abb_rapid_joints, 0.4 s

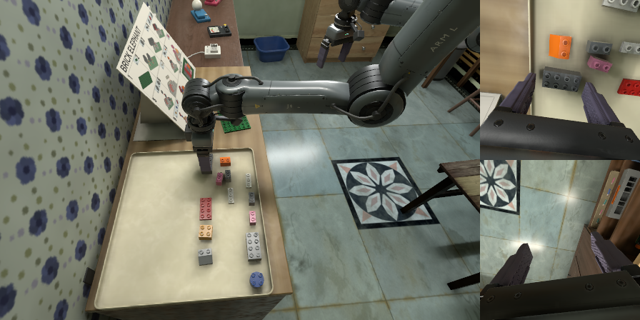R joints 15 -9 -31 78 7 -95 25, 463 7 127, 0 0 -100, 0 100 0, 94. L joints 5 4 51 80 13 -86 0, 300 580 50, 1 -1 -100, -90 44 -1, 74. Torso joints 657. Base. Camera -139 708 609, 54 -29 -79, -45 -89 3
T_ROB_R: MoveAbsJ [15.1,-8.7,-31.2,77.8,6.9,-95.1,25.5], vmax, fine, tool0;
T_ROB_R: g_MoveTo 94.0;
T_ROB_L: MoveAbsJ [4.9,3.9,51.1,79.8,13.1,-85.8,-0.4], vmax, fine, tool0;
T_ROB_L: g_MoveTo 74.4;
Set_torso [656.6];
Set_base [0.0,0.0,0.0];

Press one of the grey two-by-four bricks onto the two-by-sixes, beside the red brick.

T_ROB_L: MoveAbsJ [4.5,4.0,50.6,79.7,13.8,-85.5,0.4], vmax, fine, tool0;
Set_base [0.1,-0.2,0.0];
